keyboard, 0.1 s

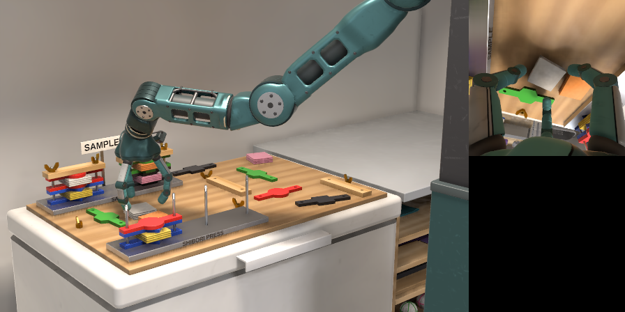R -215 566 1649, 0 100 0, 52 0 -85, 78, tips 0 -47 152, 41 24 153, -41 24 152. Base. Camera 618, 0 27 96, 100 1 0

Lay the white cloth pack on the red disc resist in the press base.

> f2 w1 x10 thumb 0 -4 1 index 8 4 2 middle -8 4 2
